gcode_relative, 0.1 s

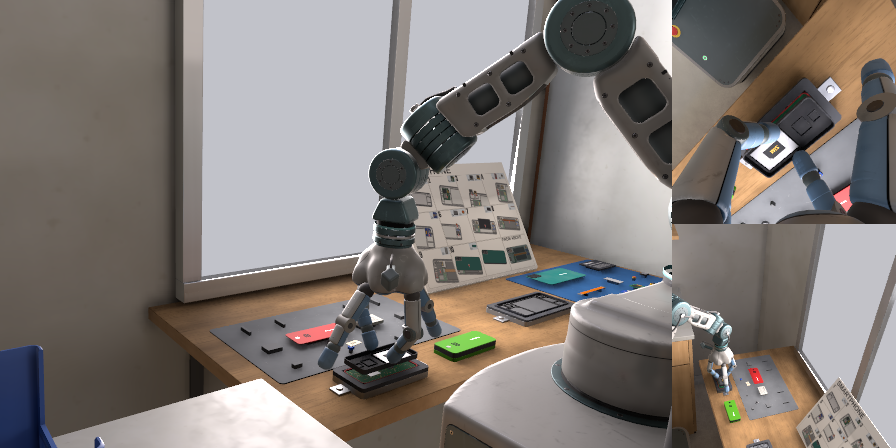R 406 15 808, 1 0 -100, 100 -1 1, 28, tips 0 -19 158, 109 0 150, 0 27 157, -109 0 150. Camera -175 596 1162, 76 -62 -21, -62 -78 5

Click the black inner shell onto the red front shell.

G91 G1 X0.0 Y0.0 Z0.0 A0.0 B0.0 C0.0 S12.8
